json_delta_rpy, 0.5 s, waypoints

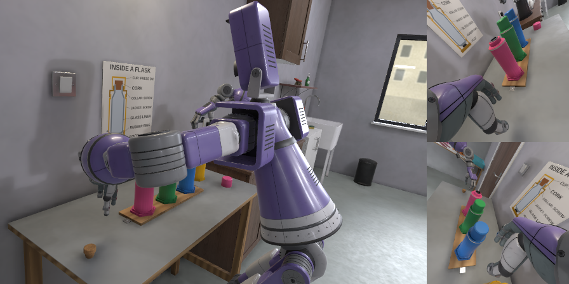R 446 -240 296, 0 0 -100, 54 84 0, 47, tips 15 16 124, 24 78 125, 6 78 125, -10 41 66. L 390 344 129, 0 0 -100, -65 76 0, 46, tips 15 -16 125, 24 -78 125, 6 -78 125, -10 -40 66. Base. Camera -244 869 571, 47 -85 -24, -85 -51 13

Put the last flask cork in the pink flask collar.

{"right": {"thumb": {"thumb_x": 0.1, "thumb_y": -0.2, "thumb_z": 0.0}, "index": {"index_x": 0.0, "index_y": 0.2, "index_z": 0.0}, "middle": {"middle_x": 0.2, "middle_y": -0.7, "middle_z": 0.0}, "ring": {"ring_x": 0.0, "ring_y": 0.1, "ring_z": -0.5}}, "left": {"position": {"x": -17.3, "y": 76.5, "z": -65.9}, "rotation": {"roll": 0.2, "pitch": -0.1, "yaw": 34.1}, "thumb": {"thumb_x": 0.0, "thumb_y": 0.1, "thumb_z": 0.0}, "index": {"index_x": 0.0, "index_y": -0.4, "index_z": 0.0}, "middle": {"middle_x": 0.8, "middle_y": 0.0, "middle_z": 0.0}, "ring": {"ring_x": 0.0, "ring_y": 0.0, "ring_z": 0.3}}}
